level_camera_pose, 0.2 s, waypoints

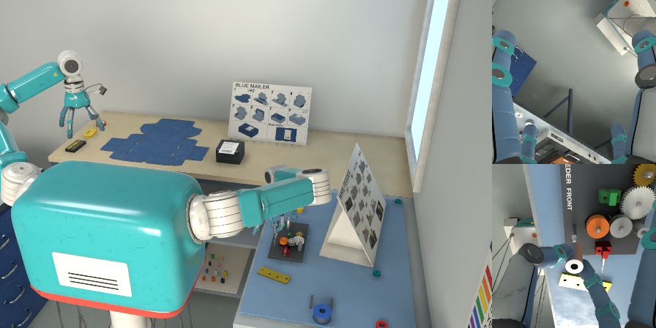R 103 1064 1420, 0 100 -1, 52 -1 -85, 10, tips 0 -12 123, 91 0 113, 0 12 122, -90 0 114. L -546 689 1474, 0 100 0, 98 0 -22, 126, tips 0 73 123, 73 0 123, 0 -73 123, -73 0 123. Base. Camera 1175, 0 49 87, 100 0 0
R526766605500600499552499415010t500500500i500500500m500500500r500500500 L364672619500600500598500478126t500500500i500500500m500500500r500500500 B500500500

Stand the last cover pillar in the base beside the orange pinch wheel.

R526766605500600500552500415000t500510495i501500499m500485492
